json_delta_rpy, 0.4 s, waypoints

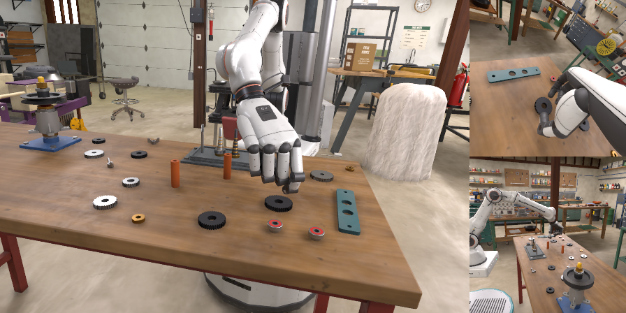R 673 250 43, -9 7 -99, 64 77 0, 28, tips 23 32 160, 23 101 161, 9 62 104, -14 57 93, -30 56 84. Base. Camera 1264 429 334, -84 -41 -35, -46 89 5

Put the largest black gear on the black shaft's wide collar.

{"arm": {"position": {"x": 7.8, "y": 11.8, "z": -35.9}, "rotation": {"roll": 0.0, "pitch": -0.4, "yaw": 0.0}, "grip": 0.24, "thumb": {"thumb_x": -0.2, "thumb_y": -3.4, "thumb_z": -0.3}, "index": {"index_x": -0.6, "index_y": 3.0, "index_z": -0.3}, "middle": {"middle_x": 0.1, "middle_y": 0.0, "middle_z": 1.8}, "ring": {"ring_x": -0.1, "ring_y": 0.1, "ring_z": 0.5}, "little": {"little_x": 0.4, "little_y": 0.1, "little_z": 0.6}}, "base": {"forward": 0.1, "left": -0.1, "turn_left": 0.0}}
